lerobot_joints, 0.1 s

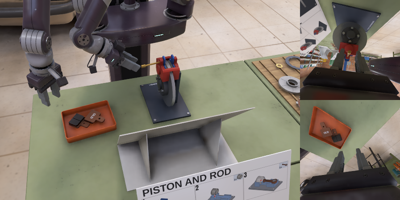R joints 29 21 18 107 -10 34 114, 365 -386 1022, -6 -8 -99, 71 -70 2, 38. L joints -63 55 1 82 157 -90 -19, 291 -75 1040, 4 78 -63, -100 5 0, 34. Torso joints 780. Base. Camera 1021 -254 1619, -66 22 -72, 30 95 2
{"right_j1.pos": 29.2, "right_j2.pos": 21.0, "right_j3.pos": 18.4, "right_j4.pos": 107.3, "right_j5.pos": -10.4, "right_j6.pos": 34.2, "right_j7.pos": 114.4, "right_grip.pos": 40, "left_j1.pos": -63.0, "left_j2.pos": 54.6, "left_j3.pos": 0.5, "left_j4.pos": 82.2, "left_j5.pos": 157.4, "left_j6.pos": -89.6, "left_j7.pos": -19.5, "left_grip.pos": 36, "t1.pos": 779.9, "forward.pos": 0.0, "left.pos": 0.0, "turn_left.pos": 0.0}

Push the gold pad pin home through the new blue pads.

{"right_j1.pos": 29.2, "right_j2.pos": 21.0, "right_j3.pos": 18.4, "right_j4.pos": 107.3, "right_j5.pos": -10.5, "right_j6.pos": 34.2, "right_j7.pos": 114.4, "right_grip.pos": 40, "left_j1.pos": -62.9, "left_j2.pos": 54.7, "left_j3.pos": 0.5, "left_j4.pos": 82.1, "left_j5.pos": 157.3, "left_j6.pos": -89.8, "left_j7.pos": -19.6, "left_grip.pos": 36, "t1.pos": 779.9, "forward.pos": 0.0, "left.pos": 0.0, "turn_left.pos": 0.0}
